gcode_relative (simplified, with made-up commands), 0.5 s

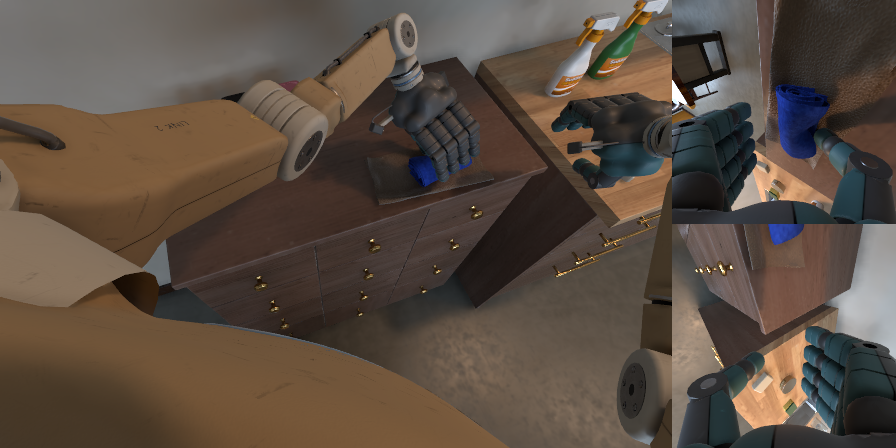R 716 -215 1094, 60 21 -77, 65 43 63, 57, tips 0 -43 181, 43 40 184, 14 40 184, -14 40 184, -43 40 184. L 651 39 1013, -4 -58 -81, 55 67 -50, 89, tips 0 59 180, 43 -56 184, 14 -56 184, -14 -56 184, -43 -56 184. Camera 82 27 1612, 44 21 -87, 43 -90 0

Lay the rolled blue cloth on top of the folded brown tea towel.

T1 G91 G1 X0.0 Y0.0 Z0.0 A0.0 B0.0 C0.0 S57.6
T2 G91 G1 X-1.8 Y-1.4 Z6.9 A0.0 B0.0 C0.0 S90.0
